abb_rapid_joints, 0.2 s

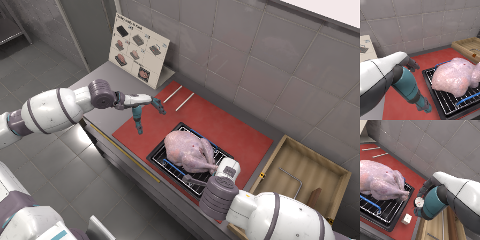R joints 123 34 -87 137 58 -96 97, 546 21 208, 7 1 -100, 100 7 7, 31, tips 22 31 153, 30 84 155, 6 80 154. L joints 136 96 -106 123 95 -50 33, 579 405 190, -1 -44 -90, -100 3 0, 118, tips 21 11 152, 30 -127 154, 6 -128 154. Torso joints 443. Base. Camera 240 -23 986, 44 35 -83, 63 -78 1
T_ROB_R: MoveAbsJ [123.2,33.9,-87.3,137.2,57.7,-96.1,97.3], vmax, fine, tool0;
T_ROB_R: g_MoveTo 30.6;
T_ROB_R: Set_thumb [21.6,30.9,153.1];
T_ROB_R: Set_index [30.0,83.5,154.7];
T_ROB_R: Set_middle [5.9,80.2,154.2];
T_ROB_L: MoveAbsJ [136.4,96.2,-106.1,122.8,94.5,-50.2,32.7], vmax, fine, tool0;
T_ROB_L: g_MoveTo 118.4;
T_ROB_L: Set_thumb [21.2,11.4,152.3];
T_ROB_L: Set_index [29.8,-127.4,154.3];
T_ROB_L: Set_middle [5.6,-127.5,154.3];
Set_torso [443.5];
Set_base [0.0,0.0,0.0];

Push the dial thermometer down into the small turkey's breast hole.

T_ROB_R: MoveAbsJ [124.4,36.0,-84.6,136.8,58.1,-87.4,85.4], vmax, fine, tool0;
T_ROB_R: g_MoveTo 15.8;
T_ROB_R: Set_thumb [23.3,48.8,149.2];
T_ROB_R: Set_index [29.1,71.4,151.7];
T_ROB_R: Set_middle [6.3,75.5,152.4];
T_ROB_L: MoveAbsJ [136.3,96.1,-106.1,122.7,94.5,-50.1,32.7], vmax, fine, tool0;
T_ROB_L: Set_thumb [21.4,12.3,152.6];
T_ROB_L: Set_index [29.9,-128.2,154.2];
T_ROB_L: Set_middle [6.3,-127.5,154.3];
Set_base [-0.1,0.0,0.0];
